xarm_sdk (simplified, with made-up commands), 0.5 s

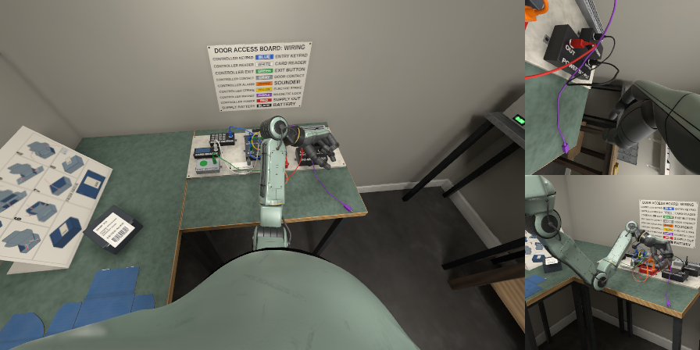R 630 -110 1009, -29 -74 -61, 92 -38 2, 12, tips 20 35 149, 21 78 150, 8 53 89, -13 48 80. Base. Head 14 53. Camera 102 17 1568, 58 14 -80, 23 -97 0
arm.set_servo_cartesian([629.7, -109.5, 1008.7, 178.1, 52.3, 65.9])
arm.set_gripper_position(88)
arm.move_thumb(19.7, 34.5, 148.9)
arm.move_index(20.6, 78.4, 150.4)
arm.move_middle(7.8, 52.6, 89.2)
arm.move_ring(-13.3, 48.5, 79.6)
base.move(0.0, 0.0, 0.0)
head.move(13.5, 53.0)

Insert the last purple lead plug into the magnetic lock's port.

arm.set_servo_cartesian([577.9, -182.5, 927.6, 182.0, 53.7, 55.3])
arm.set_gripper_position(85)
arm.move_thumb(19.5, 34.3, 149.0)
arm.move_index(20.1, 78.1, 150.3)
arm.move_ring(-13.2, 48.5, 79.7)
head.move(13.4, 53.1)
